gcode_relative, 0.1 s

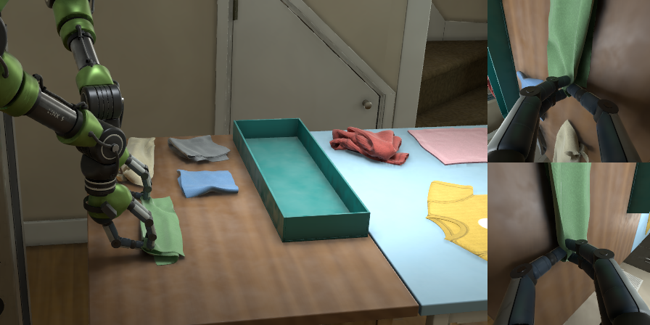R 207 -189 33, 62 0 -79, 79 0 62, 0, tips 0 -12 143, 12 1 145, -12 3 146. L 211 27 35, 62 0 -79, -79 -1 -62, 0, tips 0 6 146, 12 -6 147, -12 -8 146. Base. Camera 127 -1543 788, 18 90 -39, 98 -18 4

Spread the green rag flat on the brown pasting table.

T1 G91 G1 X4.2 Y-0.1 Z0.0 A0.0 B0.4 C0.0 S0.5
T2 G91 G1 X4.6 Y0.2 Z-0.1 A0.0 B0.4 C0.0 S0.0
